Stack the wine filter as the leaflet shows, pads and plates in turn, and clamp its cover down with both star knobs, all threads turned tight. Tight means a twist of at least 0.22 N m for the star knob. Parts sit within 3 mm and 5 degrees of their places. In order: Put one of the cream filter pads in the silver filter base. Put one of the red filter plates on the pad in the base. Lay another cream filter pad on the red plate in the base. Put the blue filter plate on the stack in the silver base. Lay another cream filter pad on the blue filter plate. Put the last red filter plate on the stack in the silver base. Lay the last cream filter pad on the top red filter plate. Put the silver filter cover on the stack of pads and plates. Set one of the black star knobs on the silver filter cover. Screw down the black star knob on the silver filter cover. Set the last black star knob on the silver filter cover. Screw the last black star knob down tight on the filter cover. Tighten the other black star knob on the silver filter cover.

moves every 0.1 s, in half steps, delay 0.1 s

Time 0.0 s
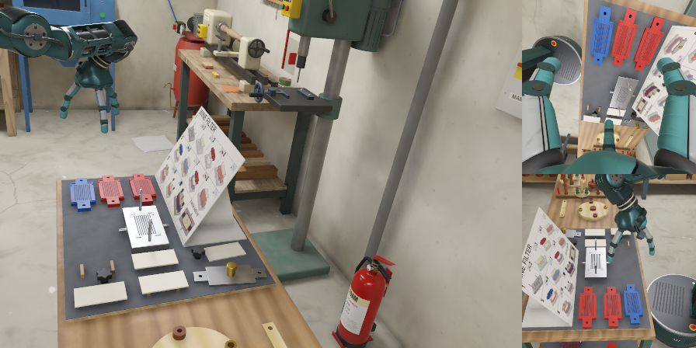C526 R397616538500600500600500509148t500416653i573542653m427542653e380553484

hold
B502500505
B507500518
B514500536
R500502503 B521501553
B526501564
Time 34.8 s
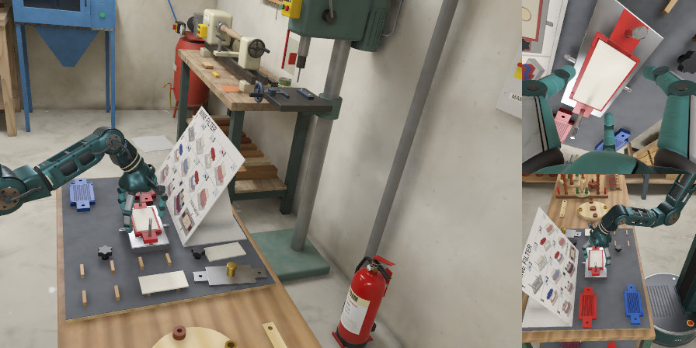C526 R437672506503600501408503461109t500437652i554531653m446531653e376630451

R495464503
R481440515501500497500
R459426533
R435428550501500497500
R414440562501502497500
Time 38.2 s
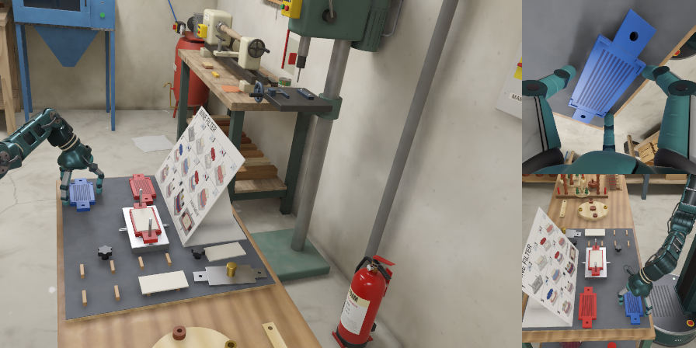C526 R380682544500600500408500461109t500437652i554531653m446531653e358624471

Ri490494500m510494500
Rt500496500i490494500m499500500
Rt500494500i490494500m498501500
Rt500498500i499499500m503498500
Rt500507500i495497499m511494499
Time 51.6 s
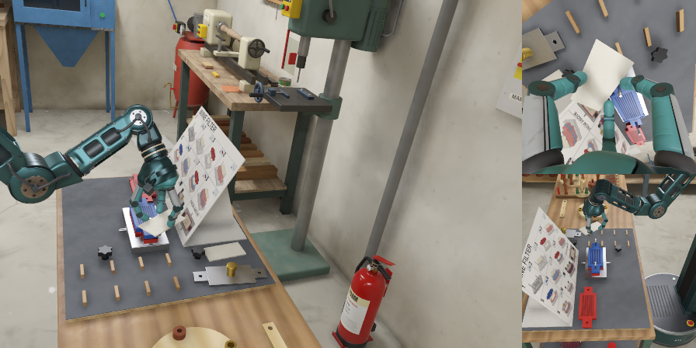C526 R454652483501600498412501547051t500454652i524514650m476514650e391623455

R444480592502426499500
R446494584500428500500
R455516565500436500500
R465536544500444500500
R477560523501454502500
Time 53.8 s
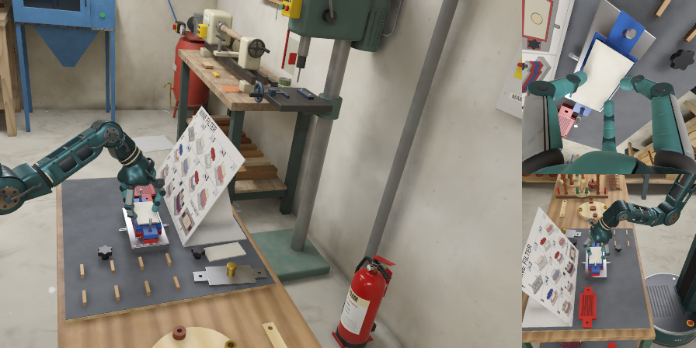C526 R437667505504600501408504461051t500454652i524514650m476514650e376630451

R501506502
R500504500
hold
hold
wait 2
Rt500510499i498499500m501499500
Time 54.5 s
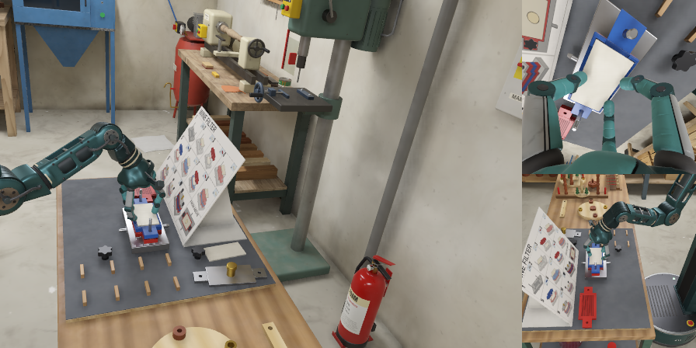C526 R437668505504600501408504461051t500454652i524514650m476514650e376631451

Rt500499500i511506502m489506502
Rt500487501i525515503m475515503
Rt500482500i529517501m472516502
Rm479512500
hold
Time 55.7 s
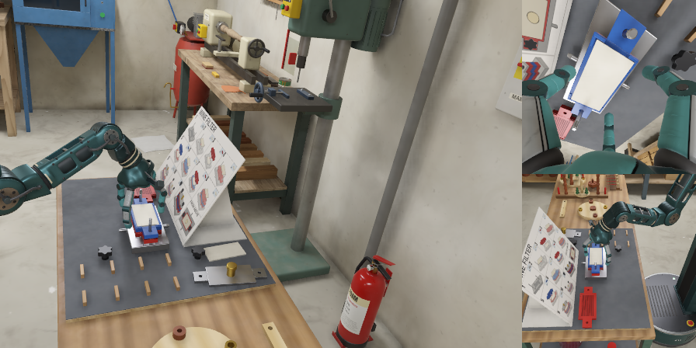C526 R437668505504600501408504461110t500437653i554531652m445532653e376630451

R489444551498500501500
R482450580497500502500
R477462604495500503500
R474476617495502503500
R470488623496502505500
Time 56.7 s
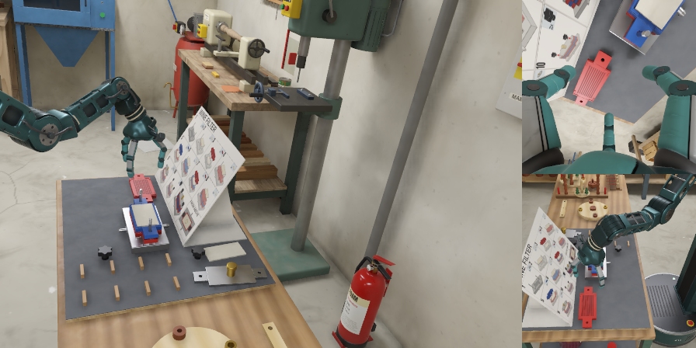C526 R426654551501600497408499462110t500437653i554531652m445532653e382606487

R482502559
R488502535506500501500
hold
hold
hold
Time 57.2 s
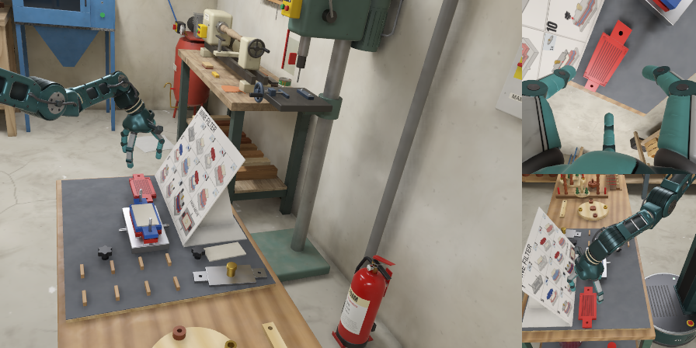C526 R422655564500600500408500461110t500437653i554531652m445532653e381593496

hold
hold
R500504500
R500516500e499512503
R500532500e499528503
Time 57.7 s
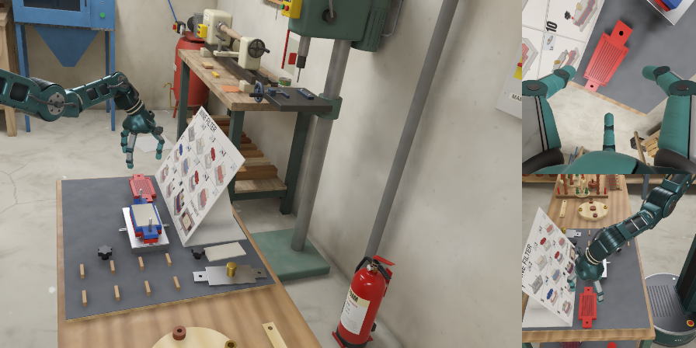C526 R422655564500600500408500461110t500437653i554531652m445532653e381593496

R500550500e499538503
R501548502e501538502
R500546500e501538502
R500536500500500500500e500538500
R499538498e500540500
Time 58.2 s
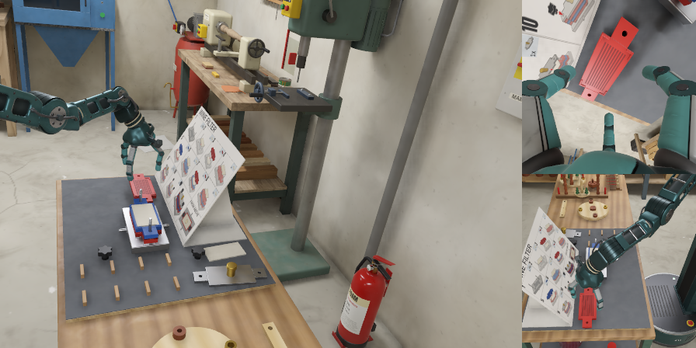C526 R422667564500600500408500461110t500437653i554531652m445532653e381601496

R500536500e500540500
R500536500e500542500
R500524500e500540500
R500510500e500524500
hold
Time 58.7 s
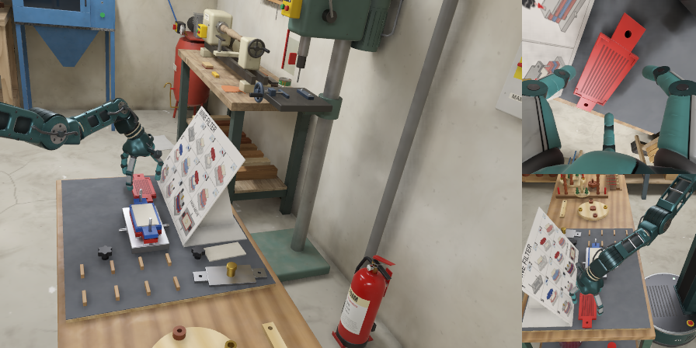C526 R422675564500600500408500461110t500437653i554531652m445532653e381612496

hold
hold
hold
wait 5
R500516500
R502530499
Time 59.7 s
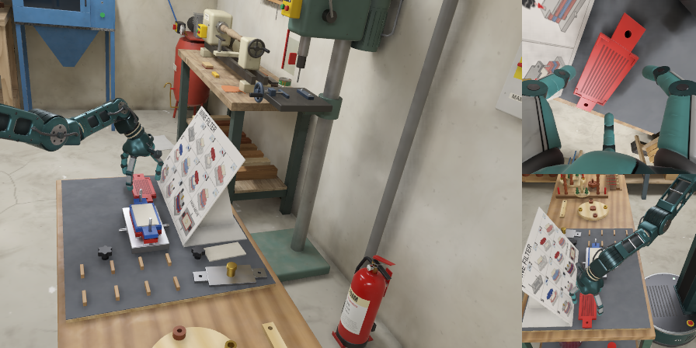C526 R422675564500600500408500461110t500437653i554531652m445532653e381613496

R502538499
R500534500
R498520501
R500506500
R500500500
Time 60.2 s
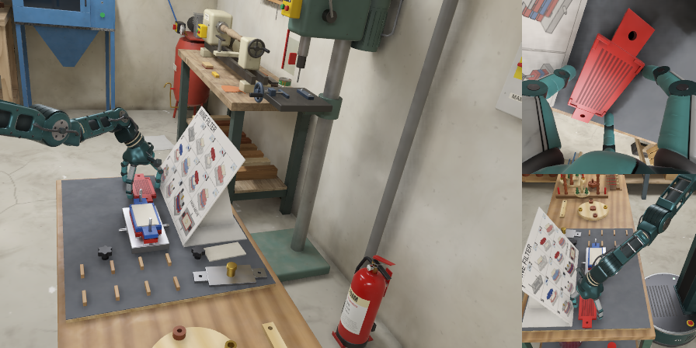C526 R422682564500600500408500461110t500437653i554531652m445532653e382610498

hold
hold
Rt500504500i497498500m502499500
Rt500509500i492495500m507496500
Rt500512500i489494500m510494500
Ri489494500m510494500
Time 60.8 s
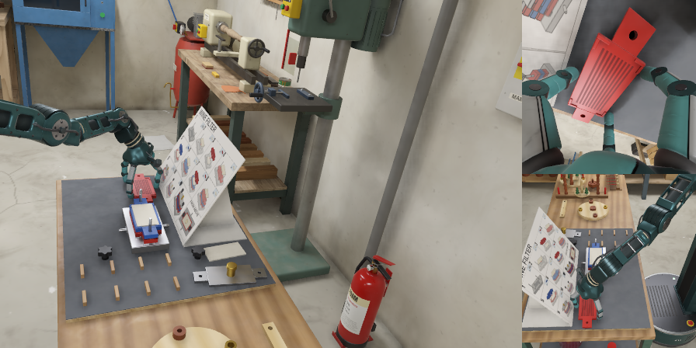C526 R422682564500600500408500461099t500443653i549529652m449529653e382610498

Rt500494500i500500501m510494500
Ri502501500m510494500
Rm510494500
Rt500505500i495497500m502499500
Rt500512499i487493499m506497498
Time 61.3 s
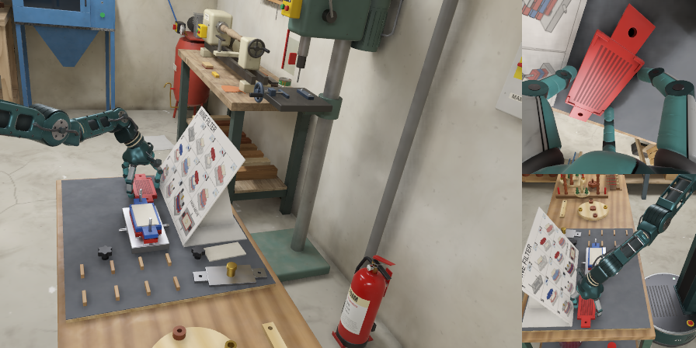C526 R422682564500600500408500461092t500439653i548528652m461523653e382610497

Rt500516499i481489497m512493496
Rt500515499m515491496
Rt500516499i488493498
Ri491495499m512493498
Ri492496499m511493498
Rm511492498
R500496500m511492497
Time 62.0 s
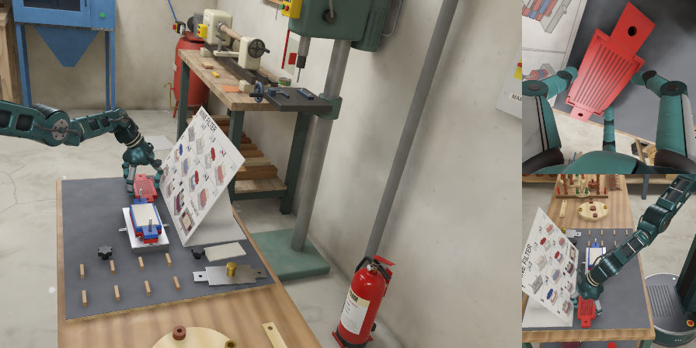C526 R422682564500600500408500461082t500441652i539522652m463521652e382610497

R499474498m510492497
R495448496497498499500m510491497
R481426484493498497500m510491497
R464414469489496495500m510491497
R468410447491496497500m509490497
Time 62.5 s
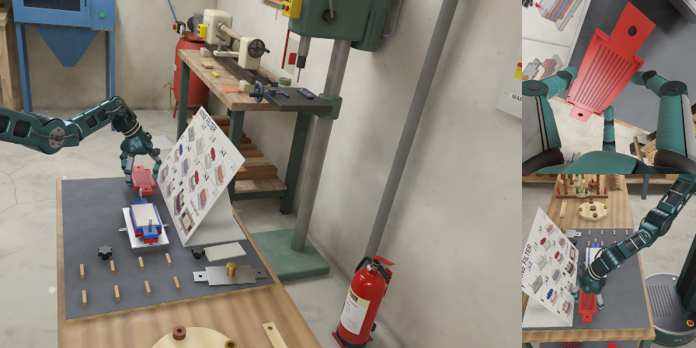C526 R419671562501600497408500460081t500441652i539522652m463521652e380614495

R486408430492498498500m509490497
R512416412497500499500m509490497
R534426401m509489497
R550442393503500501500t499516499m509489497
R555456387504500502500t499516499m509489497
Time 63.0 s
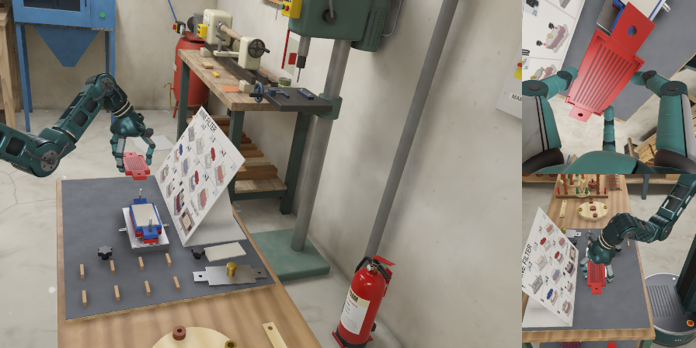C526 R420650542503600495409500458081t500441652i539522652m463521652e379626487

R556476381504500499500m509489498
R555492379m508488498
R550514390501502497500t499516499i493496499m508488497
R543534407t499516499m509488497
R529546436501502497500t499516499m509488497
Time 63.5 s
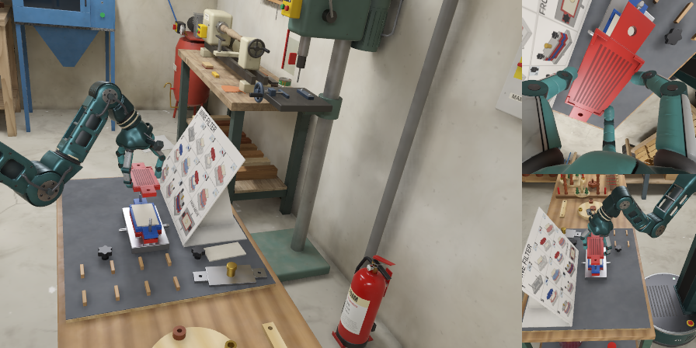C526 R433648514504600499409503459082t500441652i539522652m463521652e387636472

R515546463t499516499i494496499m508487497
R506532484t499516499m508487497
R503516493t499516499i494496499m508487497
Rt499516499i494496499m508487497
Rt499516499i495496499m508486497
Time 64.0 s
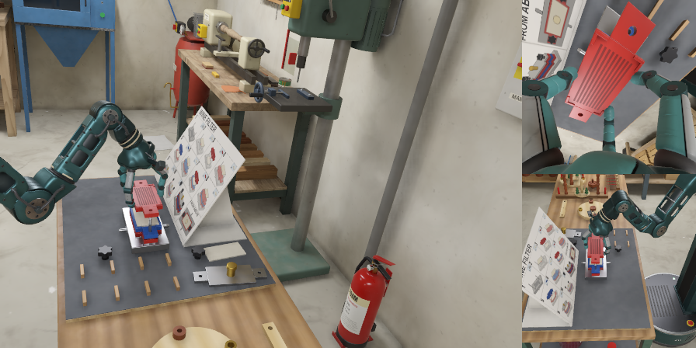C526 R437656506505600499409504459082t500441652i539523652m463521652e385642462

Rt499516499m508486497
Rt499516499i495497499m509486497
Rt499516499m509486497
Rt499516499m509486497
Rt499516499m509486497
Rt499516499m509486497
Rt499516499i495496499m509486497
R500502500t499516499i495496499m509486497
R498506501t499516499i495496499m509486497
R498512501t499516499i495496499m509486497
R500514500t499516499i495496499m509486497
R500514500t499516499i495496499m509486497
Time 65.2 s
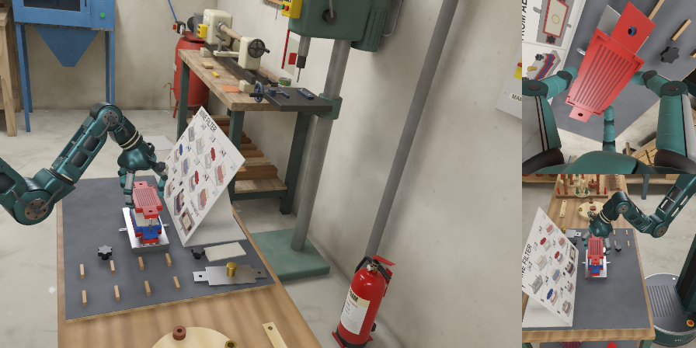C526 R436657507505600499409504459082t500441652i539523652m463521652e385643462

R500514500t499516499i495496499m509486497
R500516500t499516499i495496499m509486497
R497516499t499516499i495496499m508486497
R497516499t499516499i495496499m508486497
R498516501t499516499i495496499m508486497
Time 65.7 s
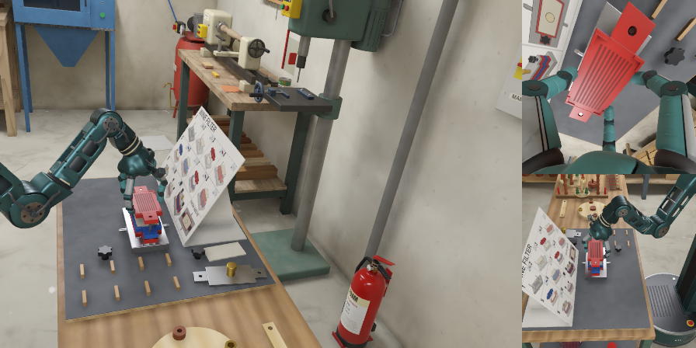C526 R436661506504600499409504459082t500441652i539523652m463521652e383644460

R501524502501500504500t499516499i495496499m508486497
R503530501503500508500t499516499i495496499m508486497
R503524501t499516499i496496499m508486497
R502512499502500503500t499516499i496496499m508487497
Rt499516499i496496499m508487497
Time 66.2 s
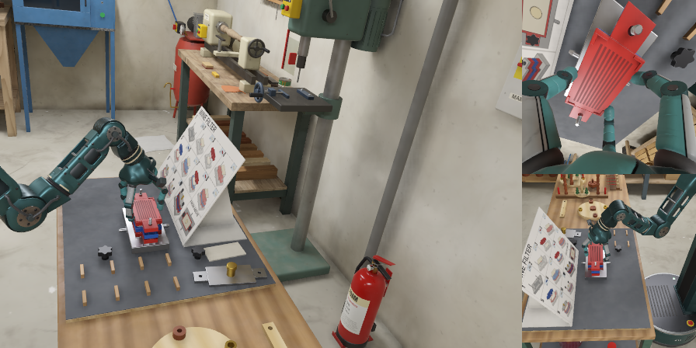C526 R437667506501600500409501459082t500440652i539523652m463521652e383645458

Rt499516499i496496499m508487497
Rt499516499i496496499m508487497
Rt499516499i496496499m508487497
Rt499516499i496496499m508487497
Rt499516499i496496499m508487497
Rt499515500i496496500m509491498
Rt500507500i498498500m503495499
Rt500499500i501500500m499500500
Rt500499500
Rt500499500i502501500m499501500
Rt500499500i502501500m498501500
Rt500497500i504502500m496502500
Rt500492500i514508500m486508500
Rt500495500m483510500
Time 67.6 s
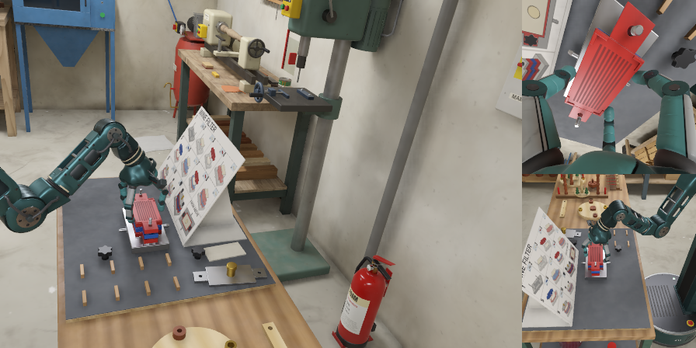C526 R437667506500600500409501460088t500437652i542524652m460523652e383645458

Rt500499500i508505500m489506500
Rt500503500m496502500
Rt500505500
Rt500505500
R500484500t500504500
R500464500
